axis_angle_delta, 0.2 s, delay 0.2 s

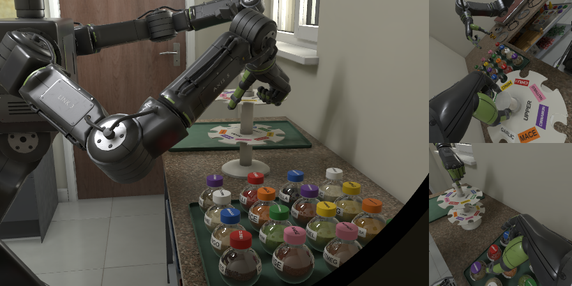R 501 -223 295, -25 51 -82, 91 42 -1, 59, tips 15 -4 125, 15 97 125, 6 44 74, -10 40 66, -21 39 59. L 581 137 304, 1 -1 -100, 20 98 0, 23, tips 17 -20 124, 14 -72 125, 7 -45 63, -10 -43 56, -22 -42 51. Base. Camera 264 -1141 489, 16 94 -29, 99 -17 0

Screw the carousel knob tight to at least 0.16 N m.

right position: 0.0 0.0 0.0; gripper: 5.9; thumb: 0.0 0.0 0.0; index: 0.0 0.0 0.0; middle: 0.0 0.0 0.0; ring: 0.0 0.0 0.0; little: 0.1 0.0 -0.1
left position: 0.0 0.0 -0.1; rotation: 0.03 0.01 -1.00 10.4; gripper: 0.9; thumb: 0.0 -2.9 -0.8; index: 0.5 2.9 -0.9; middle: 0.0 0.0 0.0; ring: 0.0 0.0 0.0; little: 0.0 0.0 0.0
base: 0.0 0.0 0.0
